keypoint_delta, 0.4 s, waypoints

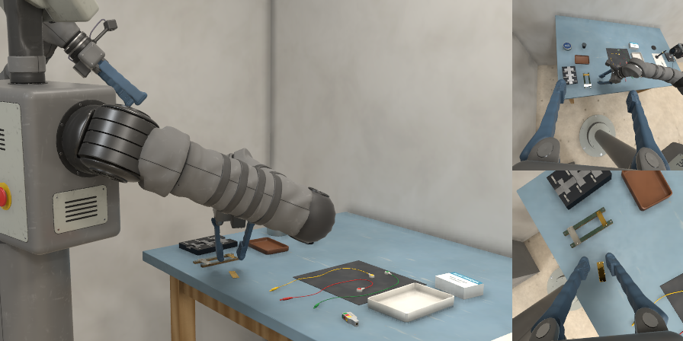R -61 518 1669, -10 91 41, 97 0 24, 34. L -287 145 1686, 69 71 15, 33 -13 -94, 124. Camera 1387, 0 18 98, 100 0 0

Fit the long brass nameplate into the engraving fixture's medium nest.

R501531502513501503487501497
